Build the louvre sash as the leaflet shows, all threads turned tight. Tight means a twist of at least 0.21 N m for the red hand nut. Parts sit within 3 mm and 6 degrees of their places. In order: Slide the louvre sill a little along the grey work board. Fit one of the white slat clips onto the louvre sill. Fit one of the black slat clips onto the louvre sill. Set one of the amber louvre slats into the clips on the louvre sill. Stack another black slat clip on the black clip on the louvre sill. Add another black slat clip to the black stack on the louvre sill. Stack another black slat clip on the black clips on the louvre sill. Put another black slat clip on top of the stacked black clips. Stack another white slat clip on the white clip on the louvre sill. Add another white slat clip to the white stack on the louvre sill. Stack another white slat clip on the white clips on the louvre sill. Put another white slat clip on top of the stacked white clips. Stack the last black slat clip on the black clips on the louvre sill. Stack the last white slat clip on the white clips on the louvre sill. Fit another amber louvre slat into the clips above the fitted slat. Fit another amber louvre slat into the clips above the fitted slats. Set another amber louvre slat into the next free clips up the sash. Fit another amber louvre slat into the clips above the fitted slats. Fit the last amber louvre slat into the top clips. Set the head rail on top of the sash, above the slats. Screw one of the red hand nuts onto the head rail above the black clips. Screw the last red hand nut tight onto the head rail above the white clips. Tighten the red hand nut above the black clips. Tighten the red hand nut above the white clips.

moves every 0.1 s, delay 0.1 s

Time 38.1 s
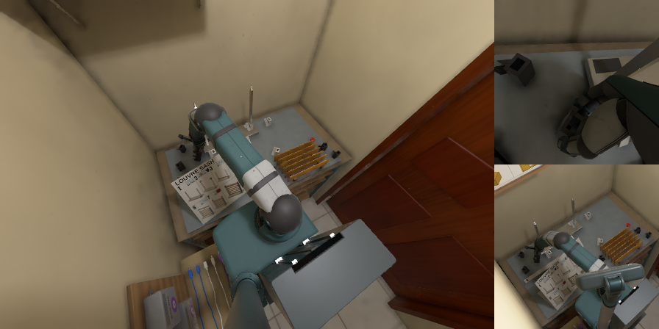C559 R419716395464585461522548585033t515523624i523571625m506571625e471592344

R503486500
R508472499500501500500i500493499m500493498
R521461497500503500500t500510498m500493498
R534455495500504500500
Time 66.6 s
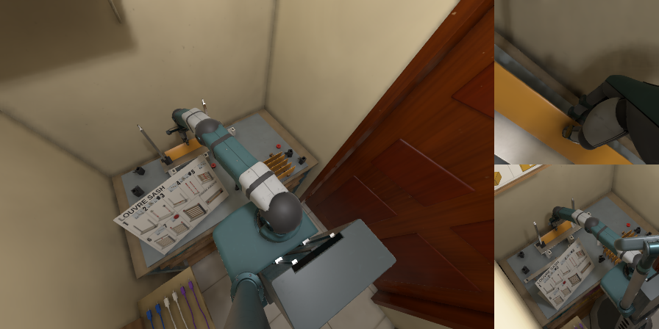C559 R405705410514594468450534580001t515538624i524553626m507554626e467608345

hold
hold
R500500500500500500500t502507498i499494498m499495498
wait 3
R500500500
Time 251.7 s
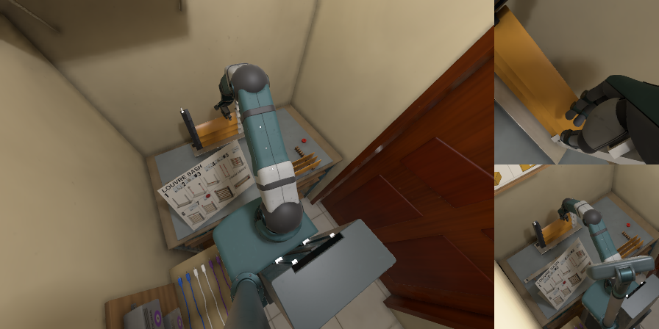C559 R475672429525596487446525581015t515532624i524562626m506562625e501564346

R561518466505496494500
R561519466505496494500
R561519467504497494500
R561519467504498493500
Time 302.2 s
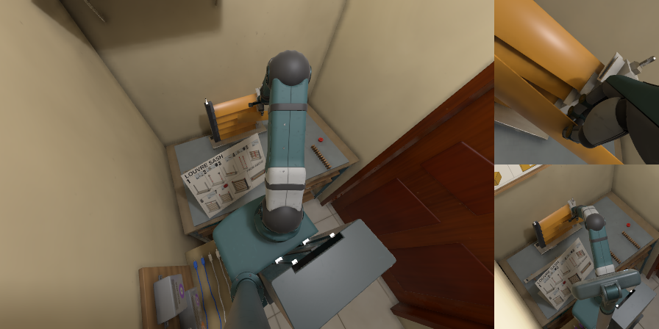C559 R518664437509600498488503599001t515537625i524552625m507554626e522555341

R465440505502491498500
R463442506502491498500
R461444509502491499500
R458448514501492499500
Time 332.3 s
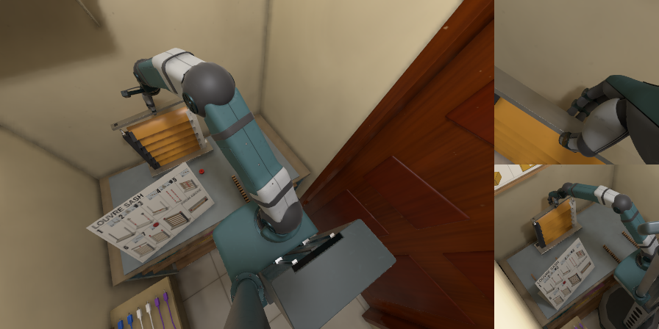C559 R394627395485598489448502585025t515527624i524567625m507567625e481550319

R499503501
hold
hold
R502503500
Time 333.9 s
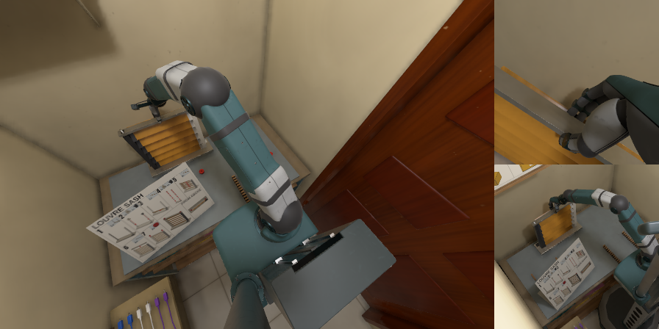C559 R393640395483598489449501586026t515526624i524567625m507567625e479554322

Rt500496500i501505500m500506500
Rt500495500i500505500m500507500
Rt500496500m500507500
R500499500t500498500m500506501
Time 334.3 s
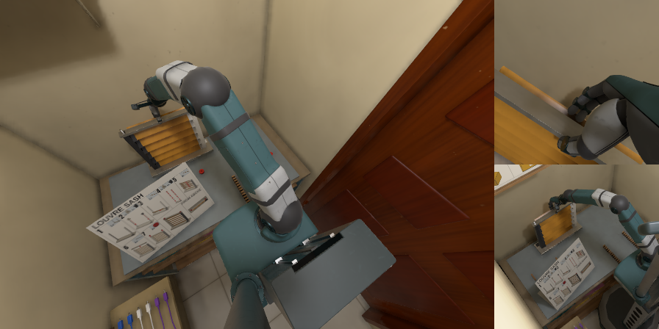C559 R393640396483598489449500586036t515522624i524572625m507572624e479554322

R499491500m500505501
R499482500
R500478500m500499500
R501480500m500497500
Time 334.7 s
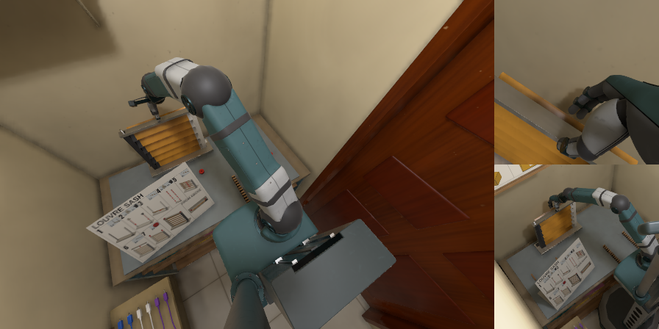C559 R393635395483598489449501586040t515520624i524573625m507577625e479553321

R500488500m500496500
hold
hold
hold
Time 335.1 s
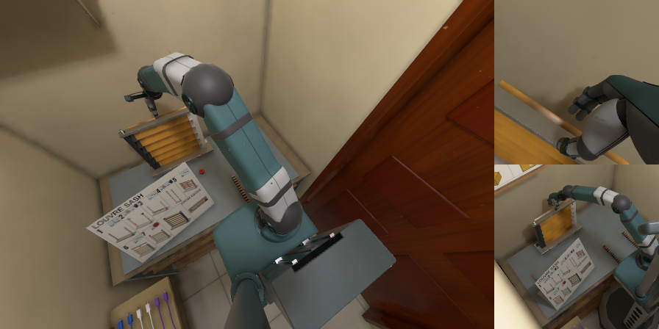C559 R393631396483598489449501586038t515520624i524573625m507573625e480551320

hold
Rt500497501i500505501m500502500
Rt500487502i499515502m499510502
Rt500476501i498526501m499522502
Rt501473498i497526498m498528500
Rt501479497i498517497m498524498
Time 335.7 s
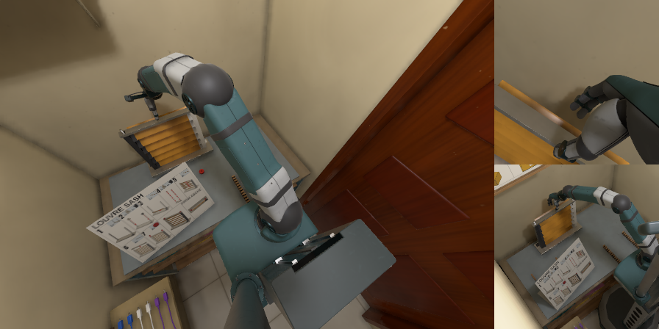C559 R393631396483598489449501586062t515508626i523588628m506583627e480551320

hold
Ri500504499
hold
R501500498500499499500t500505501i500495501m500494500
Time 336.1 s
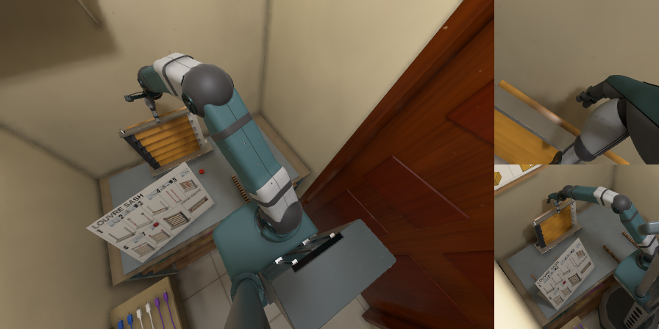C559 R393631396483598489449501586096t516488623i521605625m504606625e480551320

R505499491503492495500t500516501i500488500m500488500
R510498482506483489500t500516501i500489500m500487500
R514497474509474484500t499513500i500493499m500488500
R516499470510469482500t499512500i500491499m500488500
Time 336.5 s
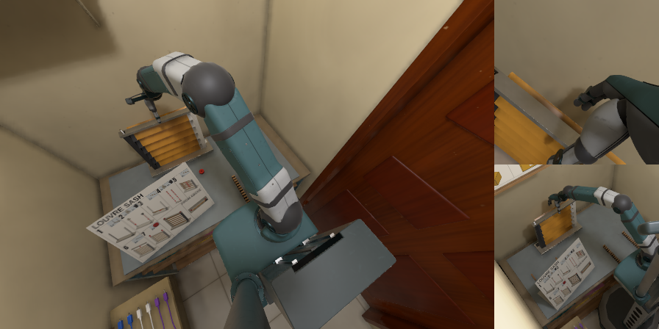C559 R396631392491599492440501580079t516501624i521593626m504596625e481550318

R515503470509466480500t500513500i500488500m500488500
R515508472508465480500t500507500i500488500m500488500
R513514475507465480500t500504500i500495500m500495500
R512519478505465481500t500498500i500499500m500499500
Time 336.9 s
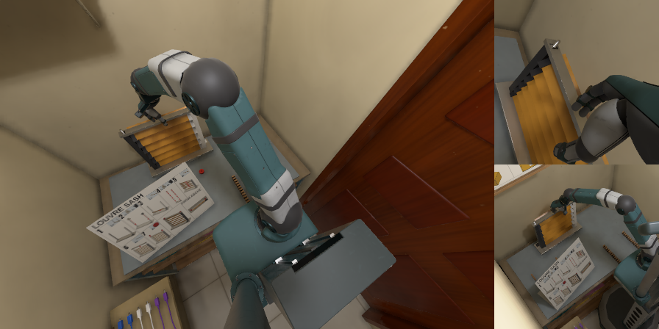C559 R403632381519598508412513545053t515514624i521581625m504582625e483545313

R511524481504465480500t500506500i500496500m500499500
R511528484502464481500t500502500i500498500m500498500
R510532486501464481500t500508499i500494499m500497499
R510536488499464482500t500500499i500499500m500499500
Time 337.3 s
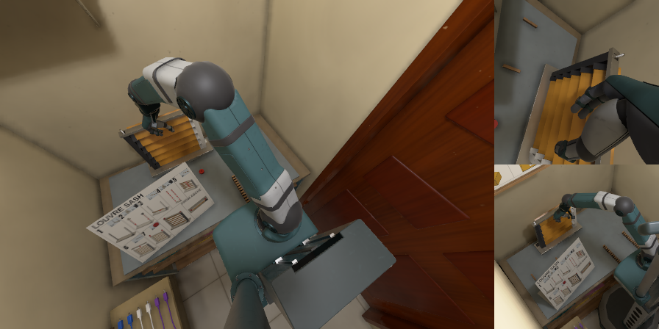C559 R410642373536588531409540493046t515517624i521577625m504578625e479548313

R509538491497464482500t500499500i500501500m500499500
R509539492496463483500
R509541493494463484500i500501500
R510542494492463485500
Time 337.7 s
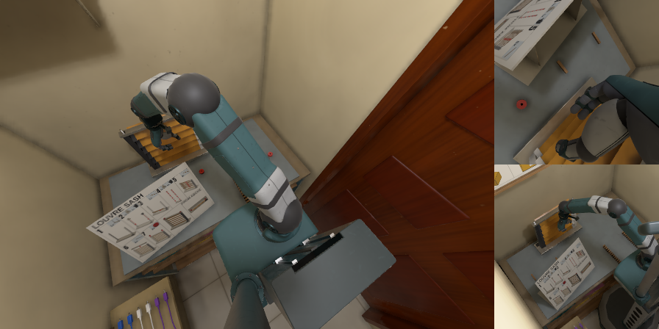C559 R413656370537581545432557454046t515517624i521577625m504577625e473554316

R510543495490464486500
R509543496488464487500
R509543497486464489500
R510544498484464490500
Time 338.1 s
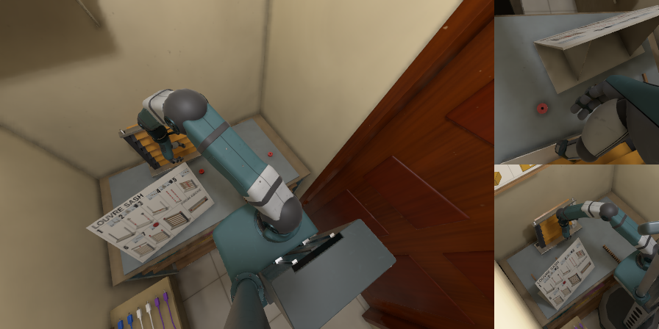C559 R417674368528581551477557421046t515516624i521577625m504577625e465566321

R510545499482465491500
R509545499480466493500
R508543499479468494500
R508540499479471496500
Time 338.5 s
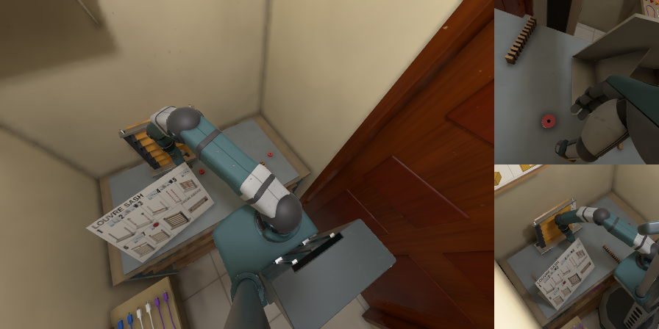C559 R420695367514592538533532411046t515516624i521577625m504577625e457589329

R506532499483478498500
R504523500487485499500
R501512500493492499500
hold
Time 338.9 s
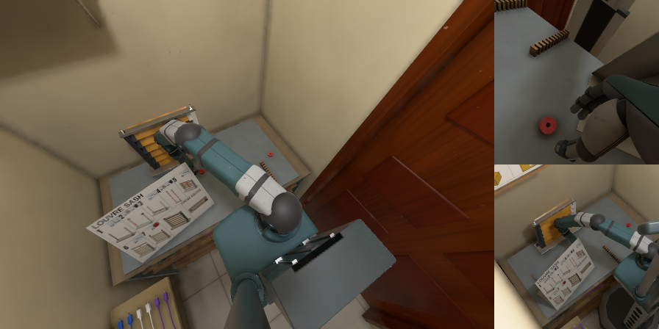C559 R423706366509598520557511419046t515516624i521577625m504577625e456602332

R500500499
hold
hold
R508511504501502500500
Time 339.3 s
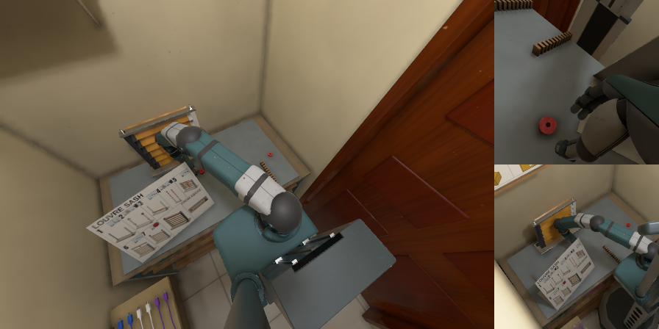C559 R423707366509598518559509420046t515516624i521577625m504577625e455604332

R516522507501504501500
R518526508500504500500
R513522505
R507519502500501500500
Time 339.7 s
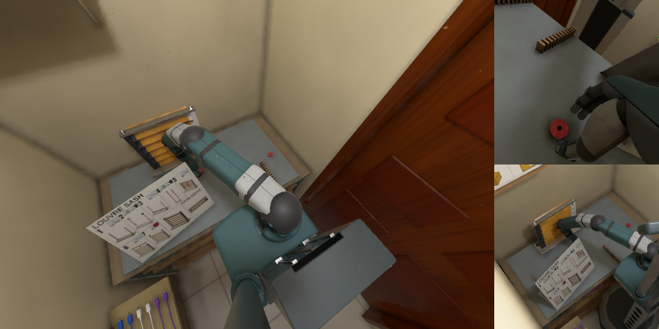C559 R427714368509598518556510418046t515516624i521577625m504577625e457607334

R502516500t500506500i500494500m500495500
R500511500t500512500i500488500m500489500
R500506500t500512500i500488500m500488500
Rt500504500i500496500m500496500
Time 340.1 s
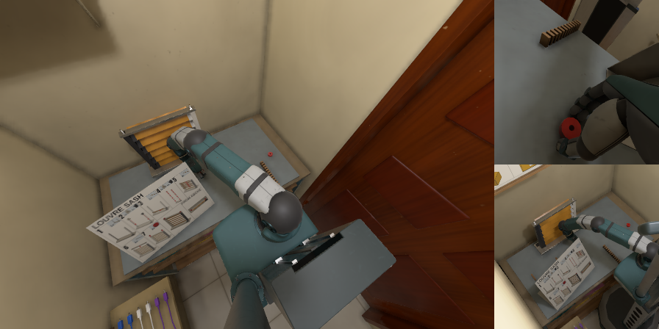C559 R429721369510598518555510417036t515521624i521572625m504573625e458612336

Rt501505499i500497499m500499500
Rt501514496i499492498m500497499
Rt501516495i499491497
R499498500t501517495i499489497m500495498
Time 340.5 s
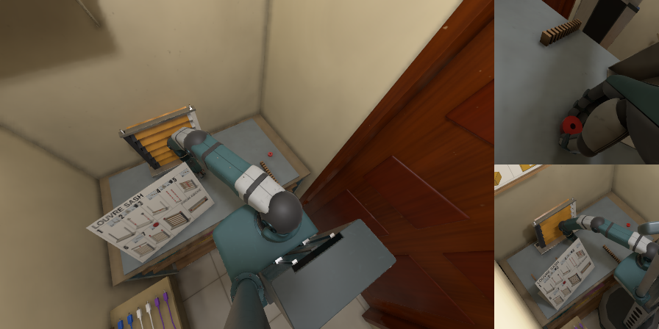C559 R429722369510598518555510417025t515528624i521567625m504568625e458612336

R498487500502502500500t501512497i500490497m500496498
R496475499504504500500
R490466497510511500500
R483463495516518500500t502513496
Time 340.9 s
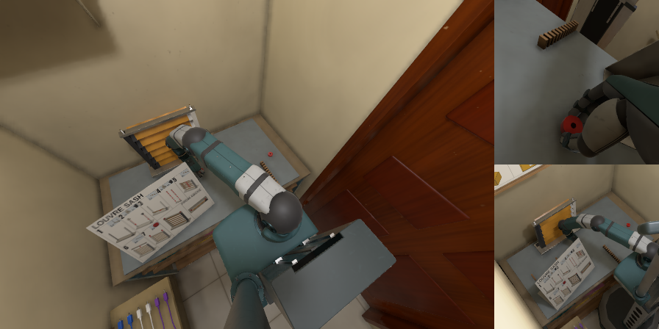C559 R429717369510597520553512416024t515528624i521567625m504567624e458607335

R478458495520525501500
R475455495521529503500t502516496i499488497m500495499
R475454496520532504500t502518494i499487496
R474454497518533505500t502519494i499486496m500494498
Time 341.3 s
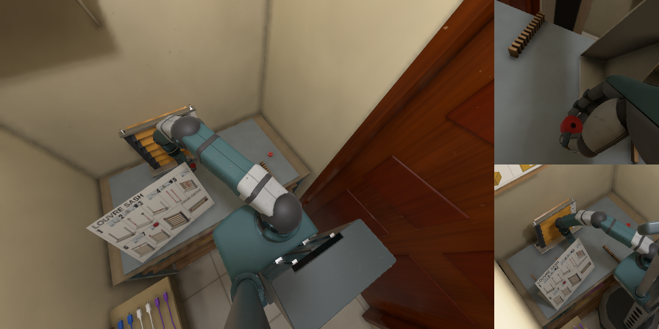C559 R420700367518589541524536410024t515528624i521567625m504567624e457589329

R474455499516534507500t502520494i499484496m501492498
R474456499514534508500i499484495
R474456500512535509500
R474456500510535509500
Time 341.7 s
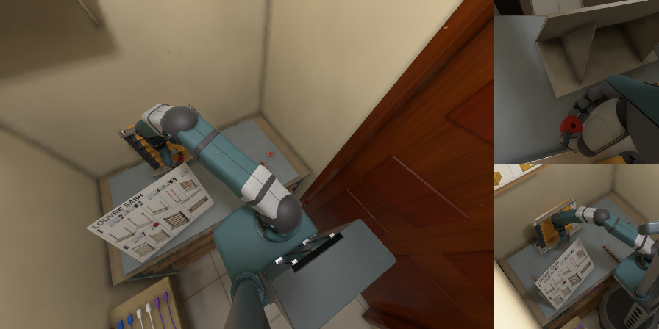C559 R410680367533581549477557421024t515528624i521567625m504566625e459576323

R474456501509535510500
R474457502507536511500
R475458503505536512500
R474459503504535513500
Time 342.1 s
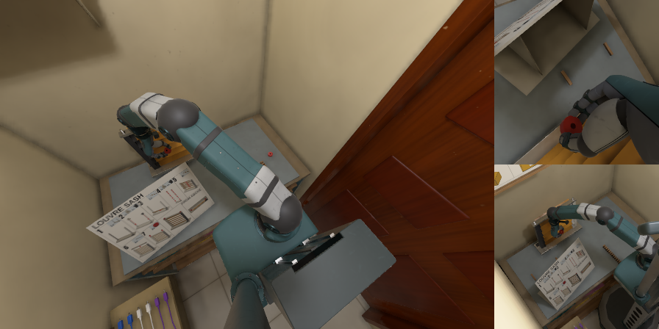C559 R399662366544581539436559451024t515528624i521566625m504566625e461568319

R474461504503535514500
R473461505501535514500
R473463506499535515500
R472466507498535516500
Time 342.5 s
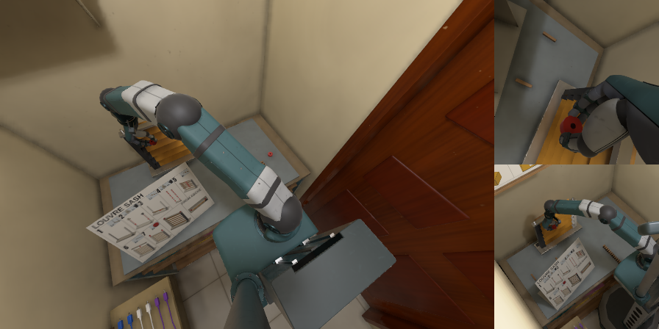C559 R387644368542589517410543499024t515528624i521566625m504566625e464564317

R470470508497534516500
R469473510495533517500
R466477512494533518500
R466480513493532518500
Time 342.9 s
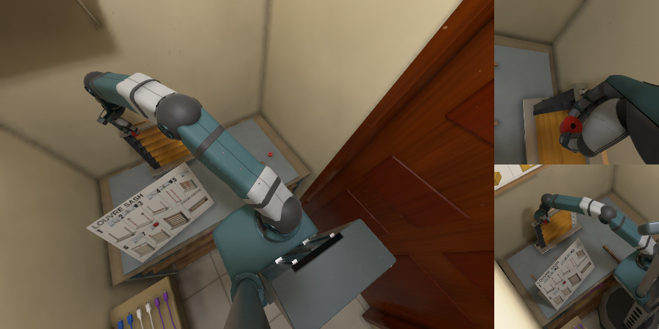C559 R375633370527596498411526537024t515528624i521566625m504566625e463565317

R469485511493528516500
R473489510494523514500
R482497507496515510500
R490504504498508506500t501518495i500487496m500494498
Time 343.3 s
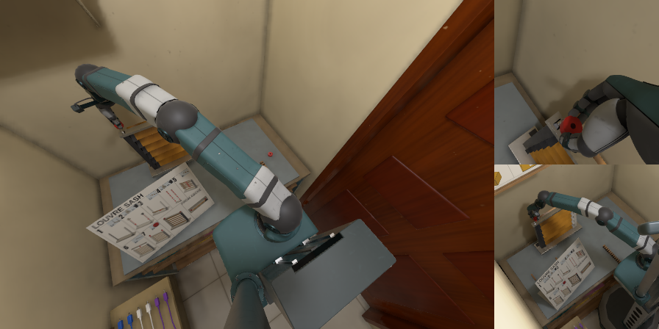C559 R361627374501598483428512568024t515528624i521566625m504566625e460571319

R496505501499504503500t501514496i500490497m500496498
hold
hold
hold
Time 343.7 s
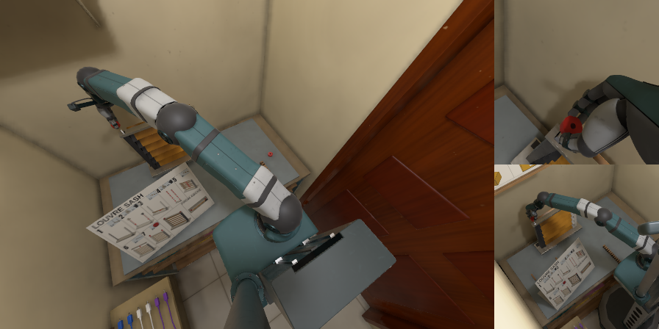C559 R358628375493598480433510574024t515528624i521566625m504566625e459572319

R501501500
R501503499
R501505499
R501506499
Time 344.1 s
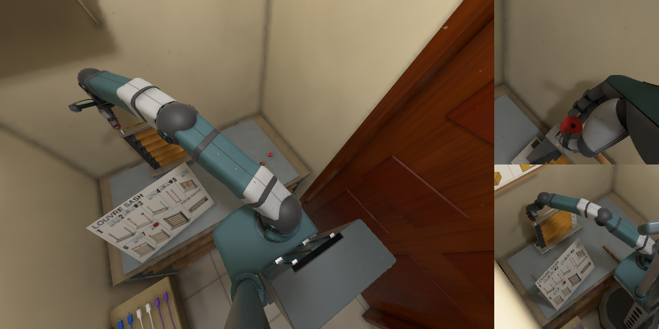C559 R359629374493598480433510573024t515528624i521566625m504567625e459572319

R501506500500499500500
R500506500
R500506500
R500506500500500500500
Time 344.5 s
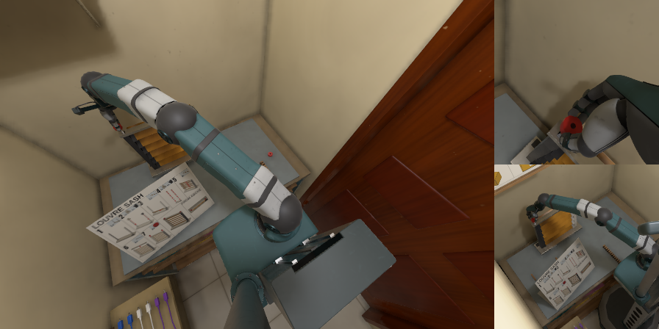C559 R359631374494598481432510573024t515528624i521566625m504567625e459571319

R500505500
R501506500
R501507500
R500506500
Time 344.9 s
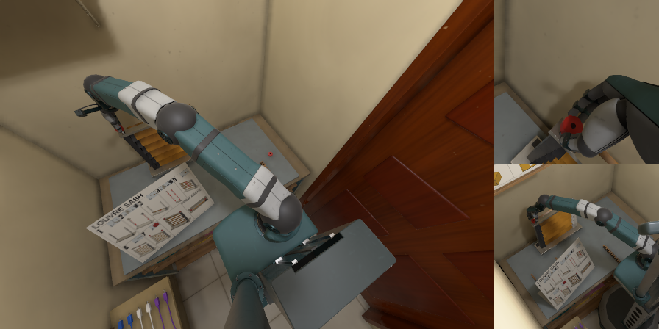C559 R359634374494598481432510573024t515528624i521567625m504567625e459572319

R500505499i499489497
R500506500
R500505500
hold
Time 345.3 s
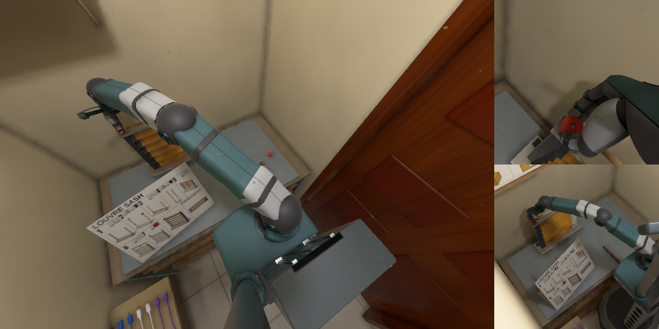C559 R359636374494598481432510573024t515528624i521566625m504567625e459572319

Rt502516496m500495499
Rt502518495i500487496m500494498
Rt502520494i499486496m500493498
R501501500499505505500t502521494i499485496
R503501501498514515500t502520494i499486496
R505501501496521522500t503520494m501494498
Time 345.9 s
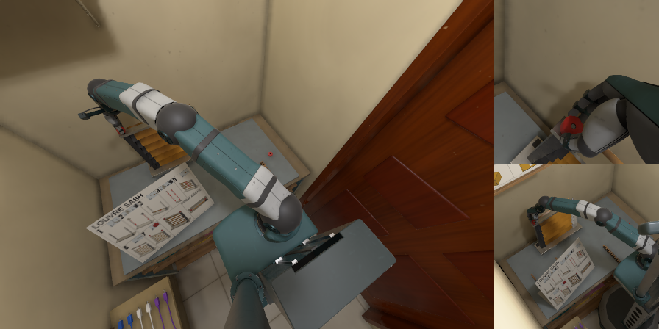C559 R359636375491598481434508575024t514527624i521566625m504566624e460571319

R506502501492524524500t503518495i500488496m501495498
R504502501491519519500t501509498i500494498m500497499
R502501501495510510500t499500500i500499500m499500500
R499501501503496496500t499497500i499501500m500502500
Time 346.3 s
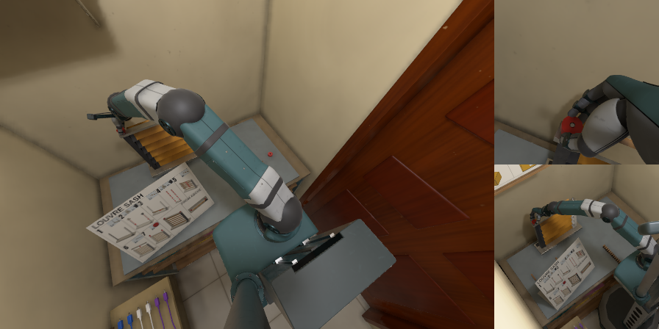C559 R359636375455587480459500591024t515528624i522567626m504567624e466560316

R495501500511479481500t499495500i499503500m500504500
R497501503519466473500t500492500i499508499m500508500
R502501509524459473500t501493500i500508499m500508500
R500501514521465480500i500505500m500505501
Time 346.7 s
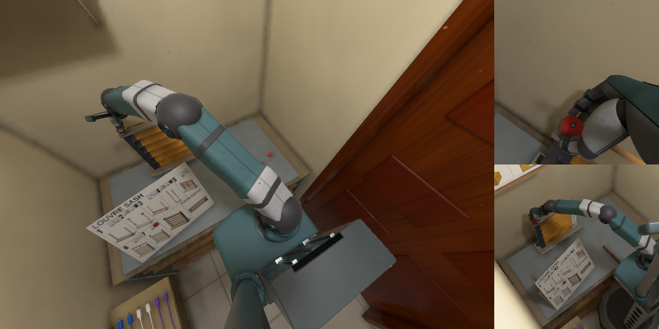C559 R359637375480597485437499578033t514523624i521570625m504571624e463565317

R490500515511481490500
R485501506503494497500
R490501490500498500500
R492499480500497501500t501501500
